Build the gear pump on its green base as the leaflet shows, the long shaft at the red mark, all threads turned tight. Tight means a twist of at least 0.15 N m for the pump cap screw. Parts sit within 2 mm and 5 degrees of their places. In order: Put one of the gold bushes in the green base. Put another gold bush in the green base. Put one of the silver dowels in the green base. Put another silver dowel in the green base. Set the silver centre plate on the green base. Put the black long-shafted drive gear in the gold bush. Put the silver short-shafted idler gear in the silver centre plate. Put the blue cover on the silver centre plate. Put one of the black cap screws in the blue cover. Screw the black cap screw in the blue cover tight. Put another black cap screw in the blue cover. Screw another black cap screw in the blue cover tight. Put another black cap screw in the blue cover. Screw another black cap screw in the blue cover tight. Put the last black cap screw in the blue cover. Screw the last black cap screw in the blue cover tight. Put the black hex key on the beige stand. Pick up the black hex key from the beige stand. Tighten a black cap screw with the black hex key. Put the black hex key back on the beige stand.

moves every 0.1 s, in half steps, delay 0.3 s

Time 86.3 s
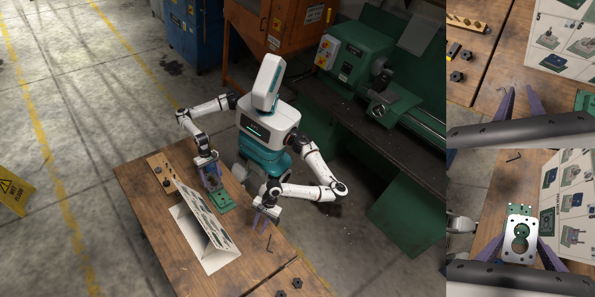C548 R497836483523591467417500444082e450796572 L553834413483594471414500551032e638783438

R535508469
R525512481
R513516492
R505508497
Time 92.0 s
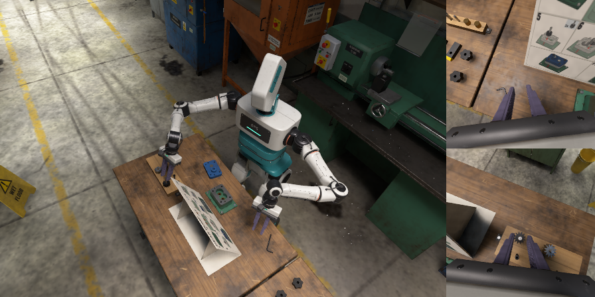C548 R431837490478594475426500567034e447790580 L553834413483594471414500551032e638783438

hold
hold
R500504500
R501508498498498499466
hold
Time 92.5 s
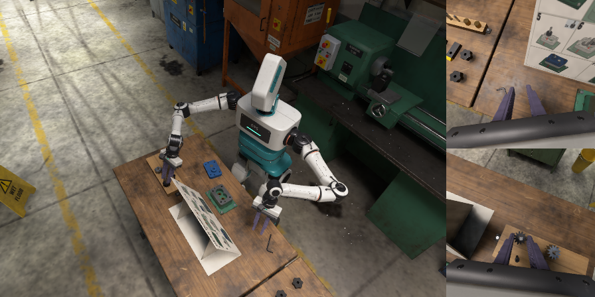C548 R431842490477594475425500567034e447792581 L553834413483594471414500551032e638783438

R500500500500500500500
hold
R500500500
hold
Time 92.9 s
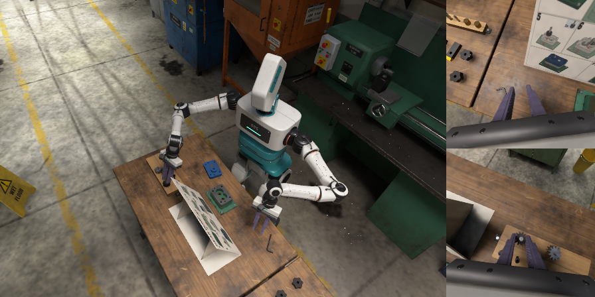C548 R431843490478594474425500566016e447793581 L553834413483594471414500551032e638783438

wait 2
R502472501
R508444501500498500500
R531426502502494501500
R562426503504488501500
R587438503504482501500
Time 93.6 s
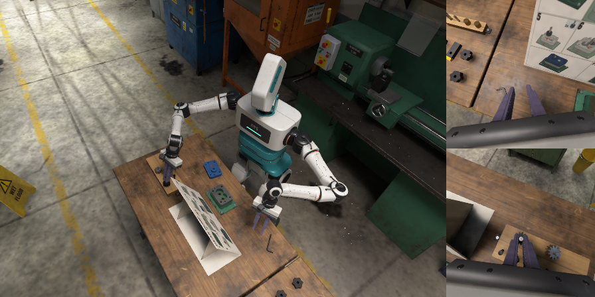C548 R431841490478594474425500566011e447792581 L553834413483594471414500551032e638783438

R604456504504478499500
R612468499504478499500
R616476487504478499500
R616482474503478499500
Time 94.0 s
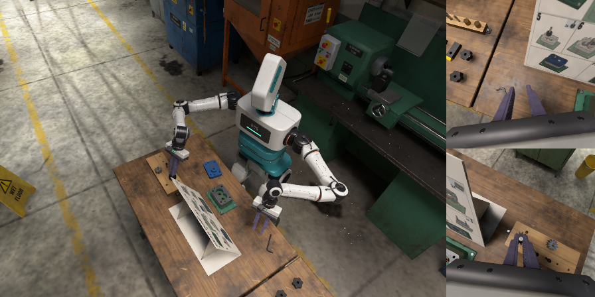C548 R444826491479594474419498559011e447786579 L553834413483594471414500551032e638783438

R616488468501478498500e519474441
R612492461499478497500e521464442
R610494454497480497500e529476438
R607500449495482496500
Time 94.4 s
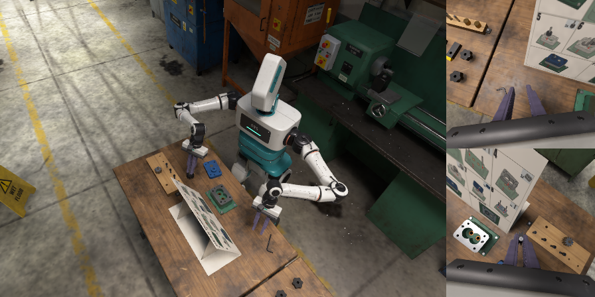C548 R469820488484595474411497545011e450783569 L553834413483594471414500551032e638783438

R601504449494482498500
R586514456496484499500
R568524465496488499500
R545528477496492499500
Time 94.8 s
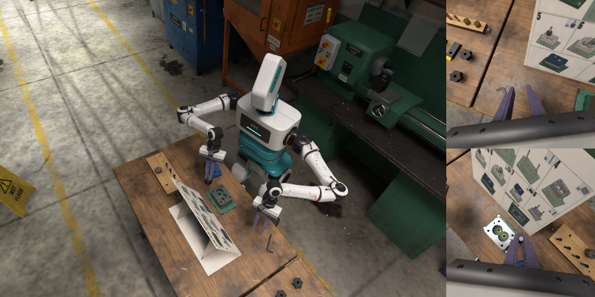C548 R493820478489595470405499530011e456778554 L553834413483594471414500551032e638783438

R528530486
R515534492498498499500
R508538496
R503536499
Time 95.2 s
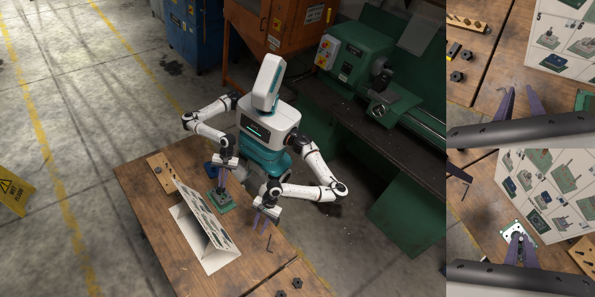C548 R509825470493594467402500521011e463780544 L553834413483594471414500551032e638783438

R502530501
R499516502
hold
R500498500
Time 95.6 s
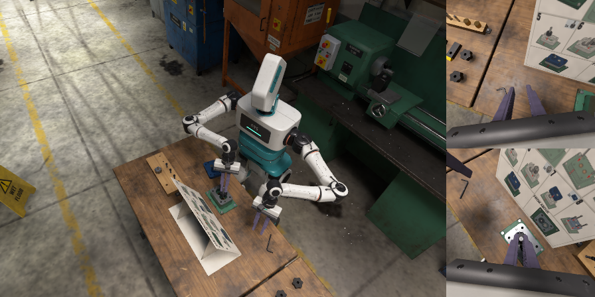C548 R511833469493594466402500520011e464785543 L553834413483594471414500551032e638783438

hold
hold
R500502500
R500508500
R500510500
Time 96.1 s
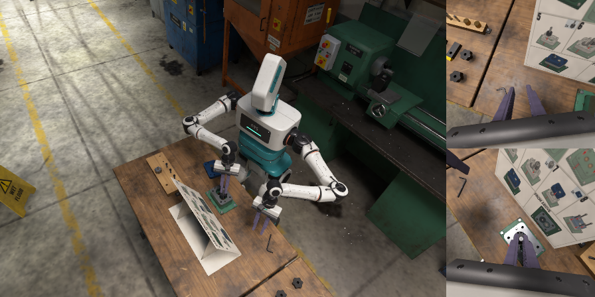C548 R511835469493594467402500520011e464786544 L553834413483594471414500551032e638783438

R500510500
R500510500
R500510500
R500508500
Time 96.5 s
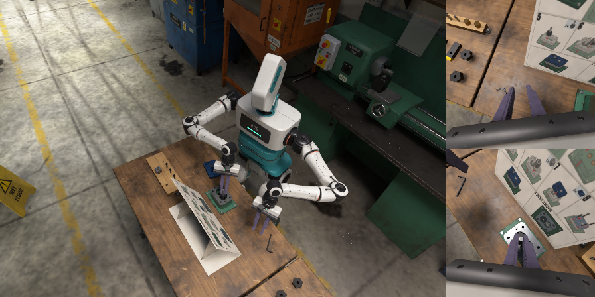C548 R511837469493594466402500520011e464787544 L553834413483594471414500551032e638783438

R500508500
R500510500
R500510500
R500508500
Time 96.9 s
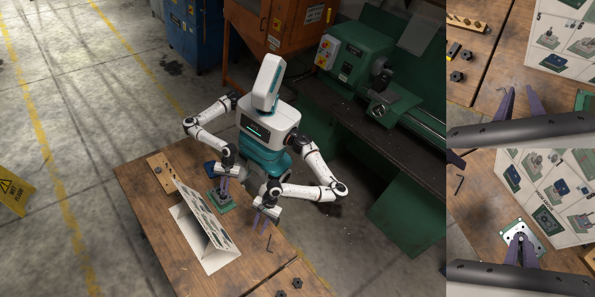C548 R511839469493594466402500520011e464788544 L553834413483594471414500551032e638783438

R500508500
hold
hold
R500502500500500500513
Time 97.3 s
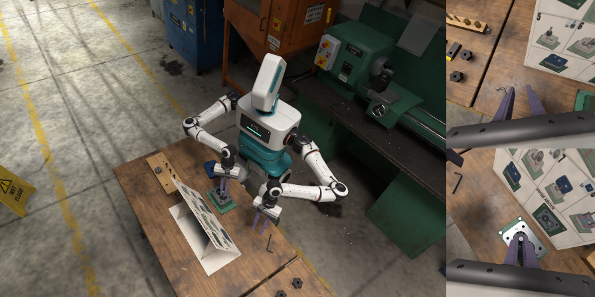C548 R511842469493594467402500520011e464789544 L553834413483594471414500551032e638783438

hold
hold
hold
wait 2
R500470500
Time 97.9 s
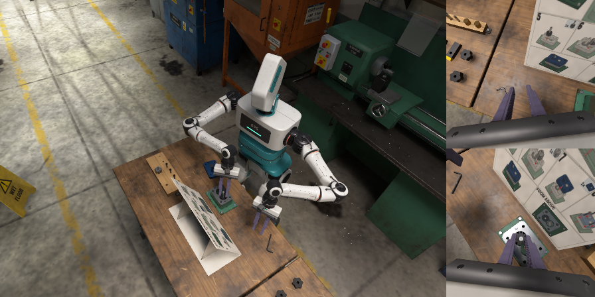C548 R511842469493594467402500520024e464789544 L553834413483594471414500551032e638783438

R492440504
R460440519503508499500
R423458536503516499510
R399478547503522499500
R391492551503524499500
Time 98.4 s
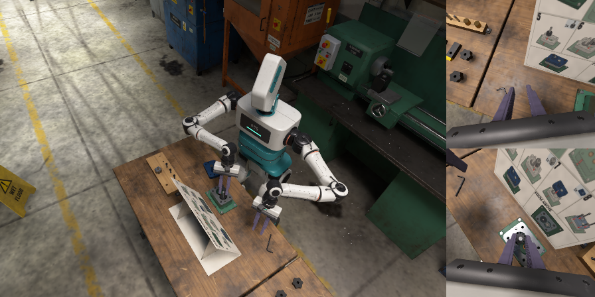C548 R511836469493594466402500520024e463786544 L553834413483594471414500551032e638783438

R387502551504526499500
R384504553504526499500
R384508553503524499500
R383510555502526501500
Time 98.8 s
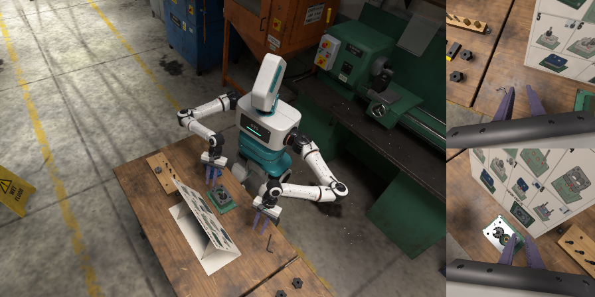C548 R490830478489595469406501535025e454784558 L553834413483594471414500551032e638783438

R383508555502526501500
R384508553502526501500
R384510553502526501500
R386512553501524503500
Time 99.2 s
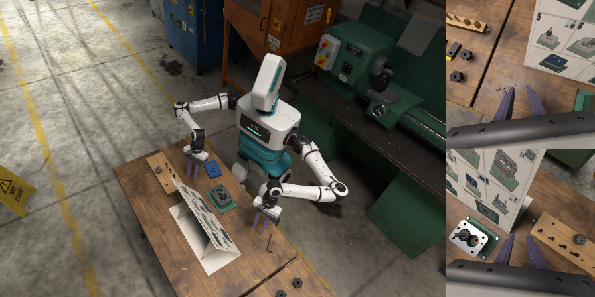C548 R464831491485595474415501553034e448785576 L553834413483594471414500551032e638783438

R391514551499524502500
R399516545499522502500
R421516537499518502500
R443518526499514502500
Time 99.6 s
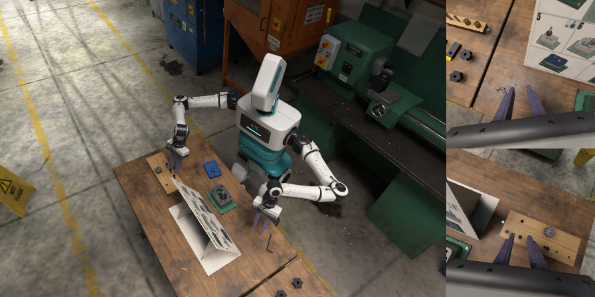C548 R438833503480595478427500568034e446786590 L553834413483594471414500551032e638783438

R460520519501510503500
R470526513501506503500
R482532509
R495532503
